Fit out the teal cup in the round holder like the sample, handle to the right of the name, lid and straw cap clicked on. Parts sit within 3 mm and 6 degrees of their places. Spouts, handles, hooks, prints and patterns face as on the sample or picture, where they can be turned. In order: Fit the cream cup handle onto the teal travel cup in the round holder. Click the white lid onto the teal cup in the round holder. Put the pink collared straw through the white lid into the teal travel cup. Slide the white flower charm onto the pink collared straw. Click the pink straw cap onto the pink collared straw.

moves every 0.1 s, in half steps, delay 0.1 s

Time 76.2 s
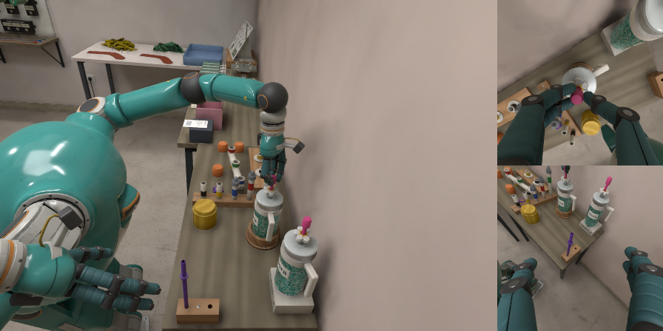C535 R461603317562566543572475435126t500425646i512574647m488574647e395625259 L528620405512599497450504414010t500512644i512486646m488484645e468578458

Lt500509501i500492500m500492501
Lt500510501i500492500m500492501
Lt500507501i500496500m500496501
Lm500500501
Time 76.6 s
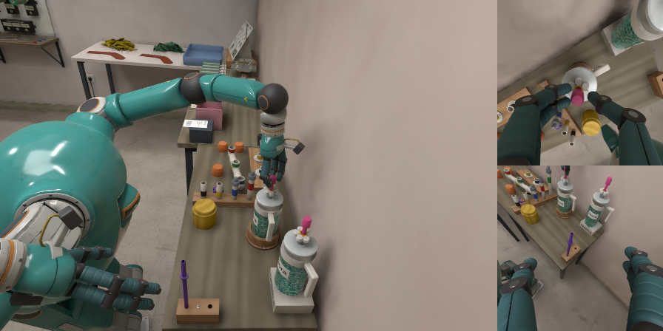C535 R461603317562566543572475435126t500425646i512574647m488574647e395624259 L528620405512599497450504414026t500521645i512478647m488477646e469578458

hold
L500498500
L500484500
L498470500498500498500t500505500i500496500m500496500
L492458504494500490500t500513500i500488500m500488500
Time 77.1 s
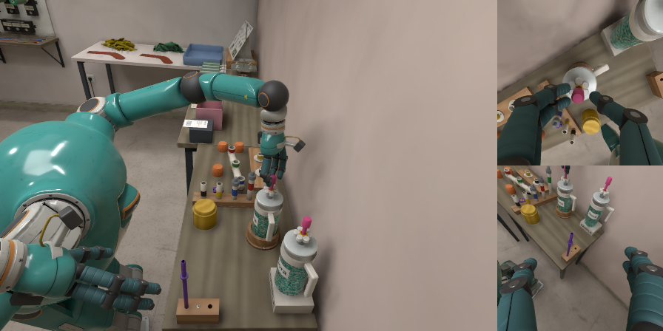C535 R461603317562566543572475435126t500425646i512574647m488574647e395624259 L528618405512599497450503414028t500523645i512478647m488478647e468577457

L484454508488500482500
L474458512484500476500
L466466516482500474500
L462474516480500474500
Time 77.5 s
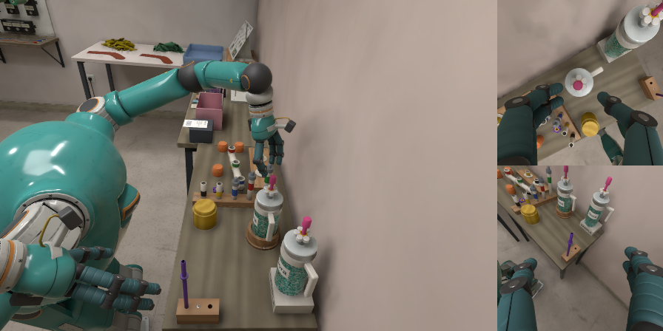C535 R461603317562566543572475435126t500425646i512574647m488574647e395625259 L524608407527596488450503413051t500535645i512467647m488467647e465573468

L460480518482502474500
L458486518482502474500
L456488518482500474500
L454492520482500474500
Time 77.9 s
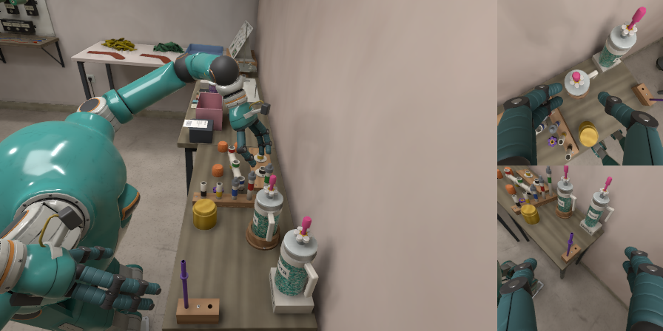C535 R461603317562566543572475435126t500425646i512574647m488574647e395625259 L516603410547585476451502413052t500535645i512466647m488466647e457572488

L454496520482502474500
L456500518482502476500e455514566
L458504516484502478500e455510556
L464506514488502484500
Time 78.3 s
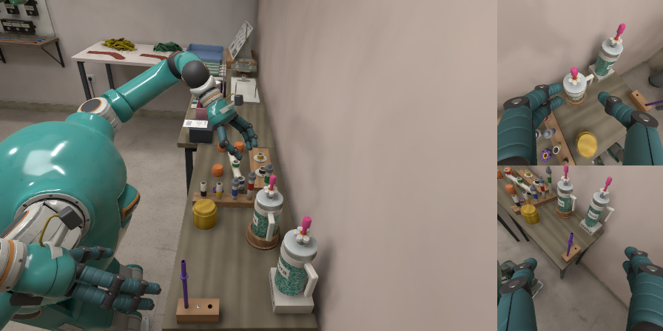C535 R461603317562566543572475435126t500425646i512574647m488574647e395625259 L506602414562570465451500413052t500535645i512466647m488466647e448575503

L472506512494500492500
L486504506498500496500
L496502502
hold
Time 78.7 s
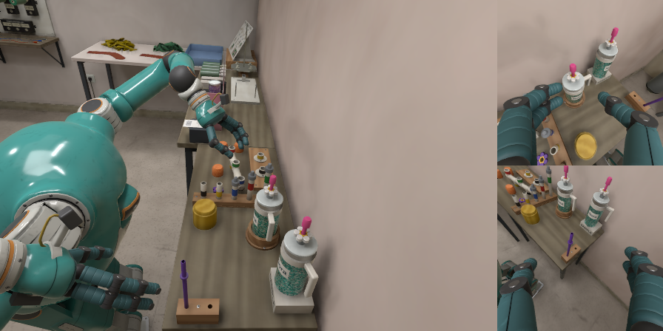C535 R461603317562566543572475435126t500425646i512574647m488574647e395625259 L501603416567564462450500413052t500535645i512466647m488466647e442576510

hold
hold
hold
hold
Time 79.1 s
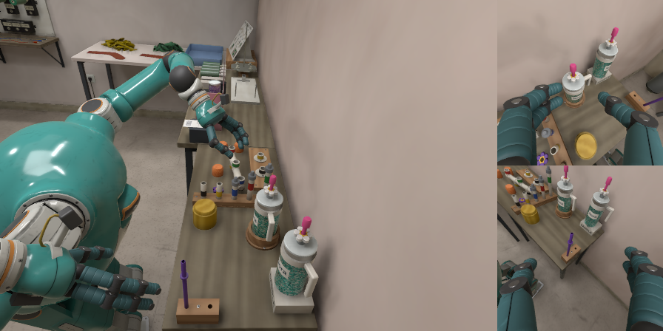C535 R461603317562566543572475435126t500425646i512574647m488574647e395625259 L501603416567564462450500413052t500535645i512466647m488466647e442576510

hold
hold
hold
hold
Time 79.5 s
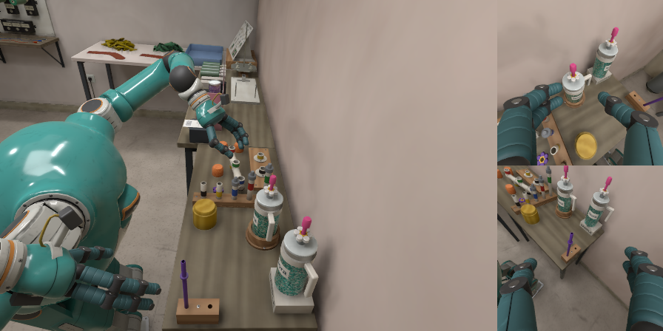C535 R461603317562566543572475435126t500425646i512574647m488574647e395625259 L501603416567564462450500413052t500535645i512466647m488466647e442576510

done
